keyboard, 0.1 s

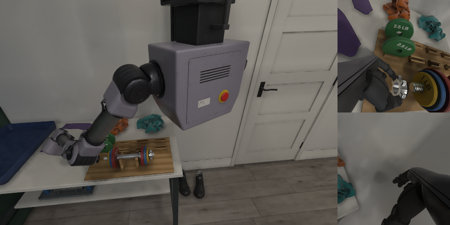R 107 358 1139, -6 97 22, -59 -21 78, 96, tips 15 -12 123, 26 105 124, 5 106 125, -16 106 122, -40 102 103. L -450 696 662, 84 51 -18, 19 -59 -79, 20, tips 13 -22 124, 22 -69 125, 5 -45 63, -12 -43 56, -28 -40 51. Base. Camera 1590, -1 51 86, 100 2 0

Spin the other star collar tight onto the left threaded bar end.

L> d5 f1 w2 l2 x15
